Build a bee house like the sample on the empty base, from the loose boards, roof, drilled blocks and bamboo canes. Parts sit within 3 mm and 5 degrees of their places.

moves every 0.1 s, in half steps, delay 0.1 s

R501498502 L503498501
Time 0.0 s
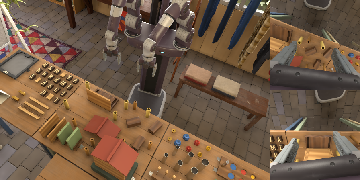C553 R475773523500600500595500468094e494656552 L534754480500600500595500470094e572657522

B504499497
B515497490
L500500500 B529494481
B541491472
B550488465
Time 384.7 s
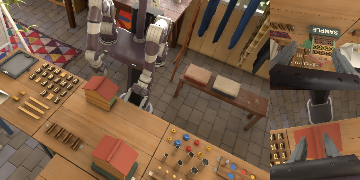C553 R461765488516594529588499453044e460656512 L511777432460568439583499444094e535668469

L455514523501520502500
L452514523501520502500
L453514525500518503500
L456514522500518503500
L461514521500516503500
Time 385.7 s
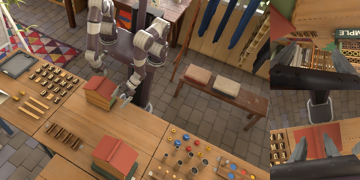C553 R461765488516594529589499453044e460656512 L486786443440566456560501420094e520678469

L491502508
hold
hold
hold
hold
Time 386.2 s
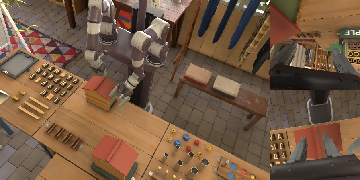C553 R461765488516594529588499453044e460656511 L485786444439566456558501419094e519679469

L501498502
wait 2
L501498502 B499500500
B493500500
L501498502 B480500500
B466500500
B453500500
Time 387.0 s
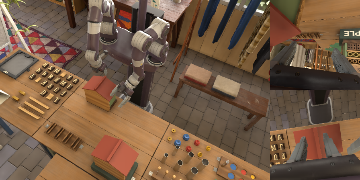C553 R463766491517594530588499453044e464656519 L487787447439566457558501419094e524679475

B445499500
R502498506 B438499500
B438500500
B439500500
B445499500
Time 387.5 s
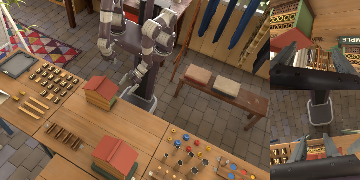C553 R478765520516594529588499453044e478656545 L502786475439566456558501419094e538679502

B454499500
B466500500
B480500500
hold
hold
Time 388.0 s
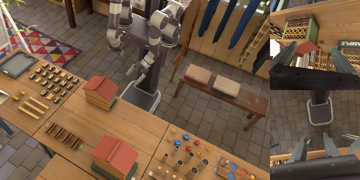C553 R487765537516594529588499453044e486656559 L511785492438565456558500419094e546679516

hold
hold
hold
hold
hold
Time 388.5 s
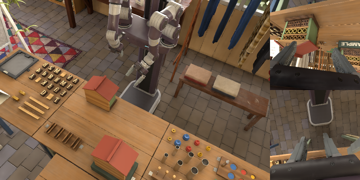C553 R487765535516594529588499453044e486656559 L511786491439566456558501419094e546679516

hold
hold
hold
L488500510500506500500
L474502518498510501500
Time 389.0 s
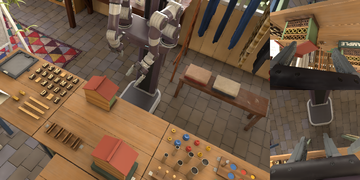C553 R486766535516594529588499453044e486656559 L510786491439566457558501419094e545679516

L469502519500510503500
L473502517500510503500
L474502513500508503500
L476502514498508504500
L477500516498508504500
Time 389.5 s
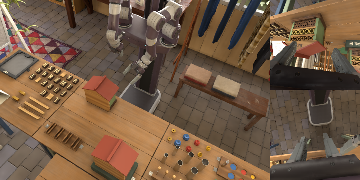C553 R486765535516594529588499453044e486656559 L503787495434564462551501414094e541681517

L477500516495510504500
L476500514495508504500
L476502514497508505500
L476502514497508505500
L474500516497508505500
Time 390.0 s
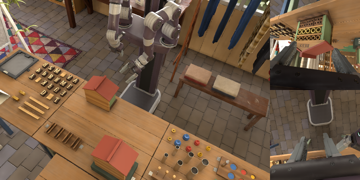C553 R486765535516594529588499453044e486656559 L496788498429561465544500410094e537684519

L473500517497510505500
L471502518498510504500
L482502512
hold
L500498503
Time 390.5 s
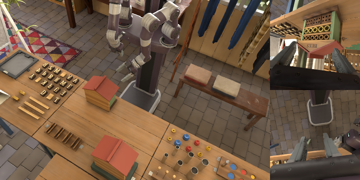C553 R486765535516594529588499453044e486656559 L490789501425558468539500408094e534686520

hold
hold
hold
hold
hold
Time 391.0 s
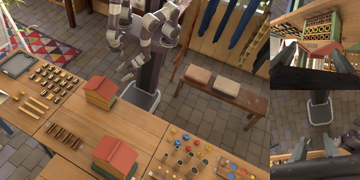C553 R486765535516594529588499453044e486656559 L489788501425558468539500408094e534686520

hold
hold
hold
hold
hold
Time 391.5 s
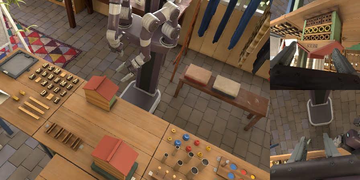C553 R486765535516594529588499453044e486656559 L489788501425558468539500408094e534686520

done
